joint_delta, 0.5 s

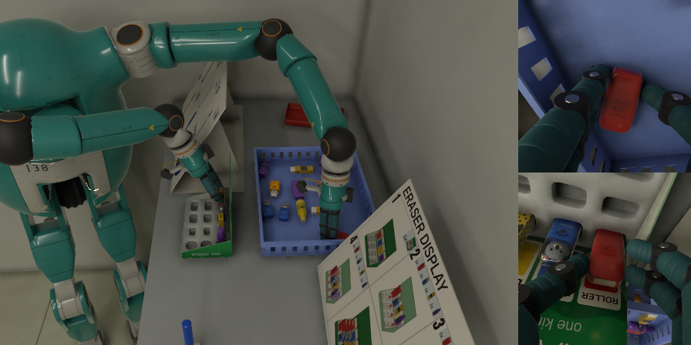R joints 108 -8 -85 76 78 -58 -62, 289 324 61, 16 38 -91, -98 14 -12, 27, tips 0 -20 146, 12 25 147, -12 22 146. L joints 81 85 -97 75 -68 57 135, 492 521 27, 15 -6 -99, -68 72 -15, 30, tips 0 39 144, 12 -4 155, -12 -10 156. Torso joints 485. Base. Camera 1104 35 862, -68 34 -65, 43 90 2

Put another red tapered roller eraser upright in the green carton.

R501501499503497500504485t500505499i500501500m500492498 L500500500501499499501491t500489500i500494501m500495501 B500500500
